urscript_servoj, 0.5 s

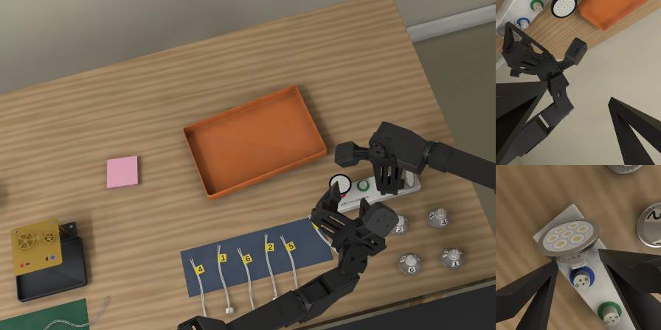R joints 42 48 57 -5 83 -26, 461 -131 38, -4 -16 -99, -93 36 -2, 44. L joints 72 19 96 -84 48 66, 375 0 226, 88 -32 -35, 47 66 59, 66. Camera -103 160 1427, 44 1 -90, -23 -97 -13
servoj([0.7358, 0.8383, 0.9921, -0.0893, 1.4516, -0.4544]) # right
rq_move(84) # right
servoj([1.2489, 0.3360, 1.6690, -1.4707, 0.8338, 1.1606]) # left
rq_move(0) # left

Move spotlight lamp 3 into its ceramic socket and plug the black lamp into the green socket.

servoj([0.7358, 0.8386, 0.9925, -0.0894, 1.4506, -0.4544]) # right
rq_move(213) # right
